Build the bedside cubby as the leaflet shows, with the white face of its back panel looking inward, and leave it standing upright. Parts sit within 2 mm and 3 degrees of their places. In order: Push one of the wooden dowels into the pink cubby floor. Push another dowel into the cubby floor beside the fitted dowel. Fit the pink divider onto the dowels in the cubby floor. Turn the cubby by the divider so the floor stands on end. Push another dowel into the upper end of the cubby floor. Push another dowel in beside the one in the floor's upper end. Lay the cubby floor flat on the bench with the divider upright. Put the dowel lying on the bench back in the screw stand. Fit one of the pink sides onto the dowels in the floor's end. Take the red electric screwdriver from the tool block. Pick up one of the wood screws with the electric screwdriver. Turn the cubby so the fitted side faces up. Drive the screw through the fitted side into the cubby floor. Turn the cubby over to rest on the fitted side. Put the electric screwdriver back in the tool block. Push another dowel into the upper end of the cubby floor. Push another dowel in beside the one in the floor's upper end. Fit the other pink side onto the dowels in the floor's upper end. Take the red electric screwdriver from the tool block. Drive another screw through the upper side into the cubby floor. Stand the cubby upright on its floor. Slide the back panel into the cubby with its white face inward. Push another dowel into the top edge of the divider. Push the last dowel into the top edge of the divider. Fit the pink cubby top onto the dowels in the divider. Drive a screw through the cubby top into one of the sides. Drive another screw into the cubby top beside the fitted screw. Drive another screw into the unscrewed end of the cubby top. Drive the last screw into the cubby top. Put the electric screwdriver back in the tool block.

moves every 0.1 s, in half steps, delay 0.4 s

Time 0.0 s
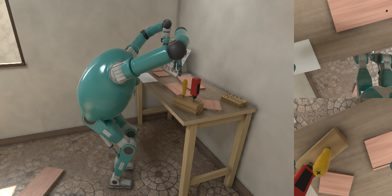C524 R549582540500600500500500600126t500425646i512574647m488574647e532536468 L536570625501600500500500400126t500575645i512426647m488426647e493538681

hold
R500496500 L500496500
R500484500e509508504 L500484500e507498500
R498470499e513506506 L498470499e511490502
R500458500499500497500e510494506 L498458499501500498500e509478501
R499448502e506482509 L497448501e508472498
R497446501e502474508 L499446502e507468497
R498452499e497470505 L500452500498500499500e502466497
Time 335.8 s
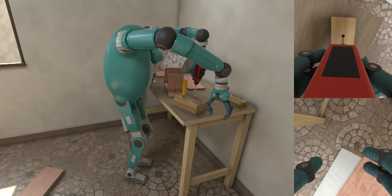C524 R588615451508600502574496433055t500463645i512535647m488536647e517521448 L573581511499600499421499439035t500525644i512473646m488473646e569527587

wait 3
B500499497
B501495487
L499498498 B502490472
B503486458
B504482447
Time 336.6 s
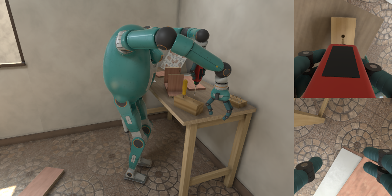C524 R588615451508600502573496432055t500463645i512535647m488536647e516521447 L572581511499600499421499439035t500525644i512473646m488473647e569528586

B505478437
B505476431
B504475428
Lt500456473m500540481 B504475428
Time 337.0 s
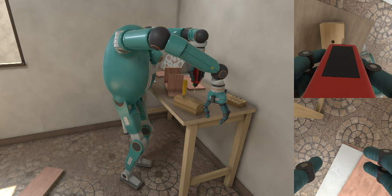C524 R576615436508600501567495426055t500463645i512535647m488536647e501521438 L566581498499600499415498447035t500525644i512473646m488473647e570528570

B504476432
B504478439
B504482447
B503486458
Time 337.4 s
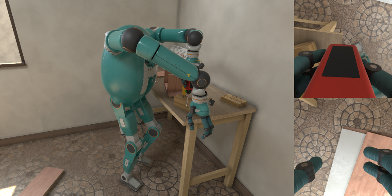C524 R539615405508600500547496412055t500463645i512535647m488536647e470521425 L545581466499600500405499469035t500525644i512473646m488473646e566528539

B502491472
B501496487
hold
L503498503
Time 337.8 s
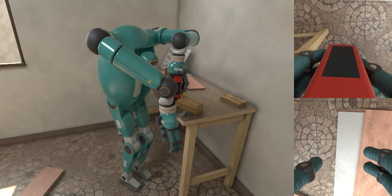C524 R510615388508600498532496405055t500463645i512535647m488536647e446521420 L525582448499600500401499485035t500525644i512473646m488473646e559528516

hold
hold
L531500517500496500500
L565502537503492500500
